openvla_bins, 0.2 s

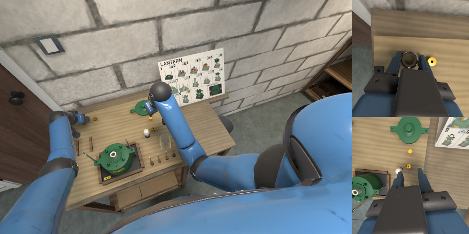R -103 -28 751, -22 26 94, 81 -48 33, 39. L -551 18 921, -11 4 99, 98 -18 12, 48. Base. Camera 815, 0 -56 -83

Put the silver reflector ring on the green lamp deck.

128 128 128 128 128 128 107 129 125 123 128 128 128 108 128 128 128
